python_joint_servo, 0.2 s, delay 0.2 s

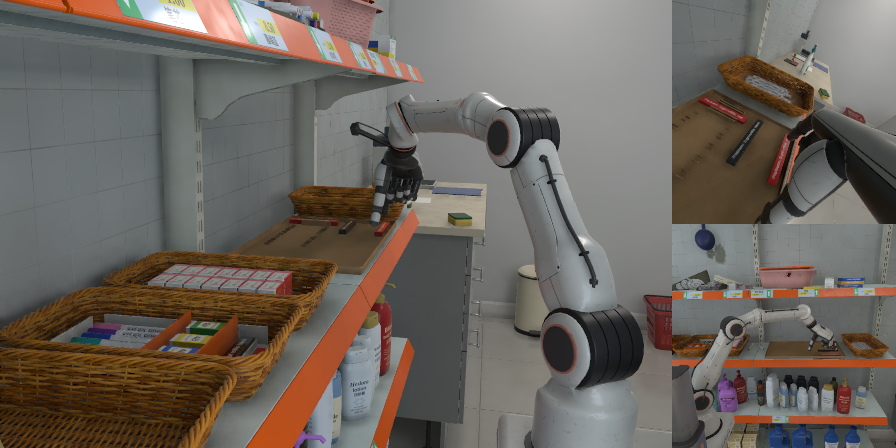R joints 54 27 66 -32 60 29, 488 -625 58, 21 1 -98, 0 -100 -1, 99, tips 21 -16 175, 21 148 176, 9 62 105, -14 57 94, -30 55 84. Torso joints 404. Base. Camera 224 1021 357, 22 -96 -19, -97 -23 1
arm.servo_j([0.950, 0.465, 1.155, -0.554, 1.054, 0.505])
arm.gripper.move(0.099)
arm.move_thumb(0.021, -0.016, 0.175)
arm.move_index(0.021, 0.148, 0.176)
arm.move_middle(0.009, 0.062, 0.105)
arm.move_ring(-0.014, 0.057, 0.094)
arm.move_little(-0.030, 0.055, 0.084)
torso.move(0.404)
base.move(0.000, 0.000, 0.000)

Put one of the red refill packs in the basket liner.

arm.servo_j([0.989, 0.576, 1.016, -0.531, 1.055, 0.451])
arm.gripper.move(0.100)
